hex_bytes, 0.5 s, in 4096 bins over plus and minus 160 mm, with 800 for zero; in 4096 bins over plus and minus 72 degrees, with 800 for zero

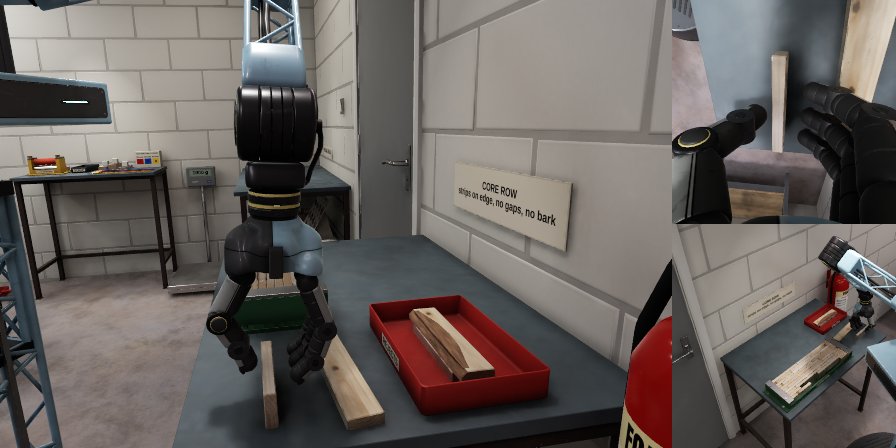R -86 277 496, -7 100 -1, 98 7 17, 37, tips 0 -32 175, 30 29 178, 0 29 178, -30 29 178. Camera 336, -1 22 97, 100 3 0

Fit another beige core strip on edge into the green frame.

8007B685876C800800BFF800800800800800800800800800800800800
